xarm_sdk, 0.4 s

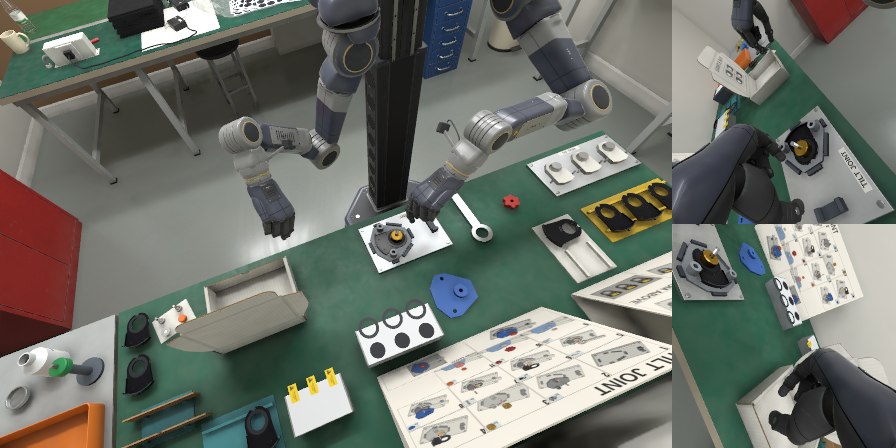R 301 -503 140, 14 -31 -94, 91 42 0, 10, tips 15 29 125, 15 64 125, 6 44 75, -10 40 66, -21 39 59. L 378 -150 104, 12 -2 -99, -6 100 -2, 33, tips 15 -15 125, 15 -82 125, 6 -44 74, -10 -40 66, -21 -39 59. Base. Camera 722 -434 778, -51 9 -85, 34 93 -11
right.set_servo_cartesian([300.8, -503.1, 140.3, -180.0, 19.9, 114.8])
right.set_gripper_position(85)
right.move_thumb(14.6, 29.0, 124.6)
right.move_index(15.2, 63.5, 125.4)
right.move_middle(6.2, 43.6, 74.5)
right.move_ring(-9.8, 40.2, 65.9)
right.move_little(-20.9, 39.5, 59.4)
left.set_servo_cartesian([378.1, -149.8, 103.8, -178.6, 7.0, -176.6])
left.set_gripper_position(291)
left.move_thumb(14.8, -14.7, 124.5)
left.move_index(14.8, -81.5, 125.4)
left.move_middle(5.8, -43.6, 74.0)
left.move_ring(-10.2, -40.2, 66.2)
left.move_little(-21.0, -39.2, 59.3)
base.move(0.0, 0.0, 0.0)

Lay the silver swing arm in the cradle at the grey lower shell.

right.set_servo_cartesian([300.8, -503.3, 140.3, -179.9, 19.9, 114.7])
right.set_gripper_position(87)
right.move_thumb(14.4, 29.1, 124.6)
right.move_index(15.4, 63.6, 125.2)
right.move_middle(6.2, 43.5, 74.5)
right.move_ring(-9.9, 40.2, 66.5)
right.move_little(-20.6, 39.5, 59.4)
left.set_servo_cartesian([387.0, -56.0, 102.4, -179.6, 13.9, -178.6])
left.set_gripper_position(237)
left.move_thumb(14.8, -17.7, 124.5)
left.move_index(14.9, -74.1, 125.5)
left.move_middle(5.8, -43.6, 73.8)
left.move_ring(-9.2, -40.2, 66.2)
left.move_little(-20.7, -39.3, 59.2)
